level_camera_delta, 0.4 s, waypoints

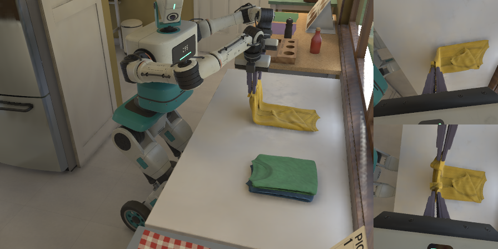R 249 691 1358, 9 97 24, 94 0 -34, 6. L 293 689 1480, -11 94 -32, 94 -1 -34, 4. Base. Camera 1601, -2 53 85, 100 3 0

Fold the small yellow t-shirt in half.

R545489484497500494494 L545489484497500494496 B500500500
